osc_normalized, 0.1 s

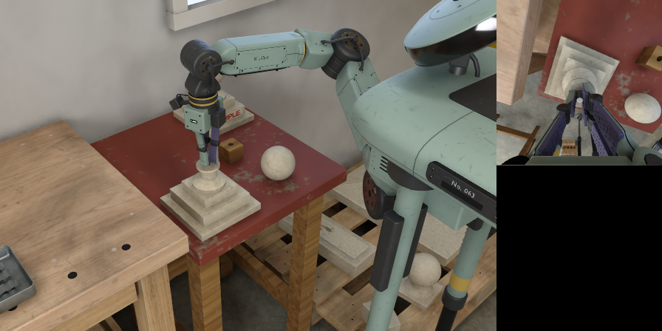R 591 231 153, 0 0 -100, 44 -90 0, 9. Base. Camera -304 741 889, 66 -46 -60, -58 -82 0

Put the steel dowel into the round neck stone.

[0.000, 0.000, 0.000, 0.000, 0.000, 0.000, 0.66, 0.000, 0.000, 0.000]
